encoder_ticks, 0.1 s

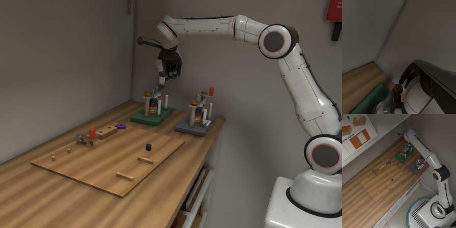R joints 10 29 67 -56 78 45, 741 -225 976, 0 0 -100, 38 -93 0, 17, tips 24 39 154, 24 94 156, 9 61 104, -14 57 91, -30 56 84. Torso joints 363. Base. Camera 168 930 1276, 39 -87 -31, -90 -43 9
2162,2382,2807,1408,2939,2558,17,24,39,154,24,94,156,9,61,104,-14,57,91,-30,56,84,363,0,0,2048

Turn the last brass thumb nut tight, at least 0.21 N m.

2164,2376,2815,1418,2923,2547,18,24,39,154,24,94,156,9,62,105,-14,57,93,-30,55,85,363,0,0,2048
